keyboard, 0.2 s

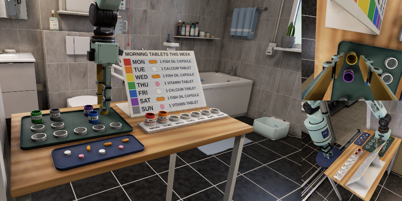R -181 294 890, 0 100 0, 50 0 -86, 50. Camera 356, 2 30 95, 100 -6 0

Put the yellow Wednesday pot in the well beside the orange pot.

> f7
